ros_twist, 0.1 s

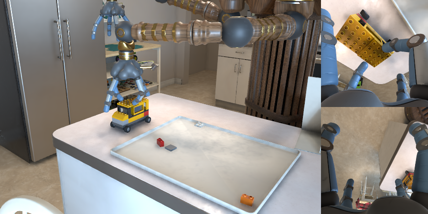R 751 -351 1233, 0 0 -100, 0 100 0, 195, tips 0 -110 179, 109 0 179, 0 109 179, -109 0 179. L 819 159 1027, 0 0 -100, -50 86 0, 57, tips 0 37 169, 126 0 173, 0 -39 170, -118 0 176. Base. Camera 1128 1309 1439, -35 -87 -35, -93 37 1

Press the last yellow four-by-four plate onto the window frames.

right_twist: {linear: {x: 0.000, y: 0.000, z: 0.000}, angular: {x: 0.00, y: 0.00, z: 0.00}}
right_gripper: {position: 0.195}
right_thumb: {thumb_x: 0.000, thumb_y: 0.000, thumb_z: 0.000}
right_index: {index_x: 0.000, index_y: 0.000, index_z: 0.000}
right_middle: {middle_x: 0.000, middle_y: 0.000, middle_z: 0.000}
right_ring: {ring_x: 0.000, ring_y: 0.000, ring_z: 0.000}
left_twist: {linear: {x: 0.001, y: 0.000, z: 0.021}, angular: {x: 0.00, y: 0.00, z: 0.00}}
left_gripper: {position: 0.049}
left_thumb: {thumb_x: 0.000, thumb_y: -0.046, thumb_z: -0.029}
left_index: {index_x: 0.075, index_y: 0.000, index_z: -0.061}
left_middle: {middle_x: 0.000, middle_y: 0.053, middle_z: -0.048}
left_ring: {ring_x: -0.124, ring_y: 0.000, ring_z: -0.089}
cmd_vel: {linear: {x: 0.000, y: 0.000}, angular: {z: 0.00}}
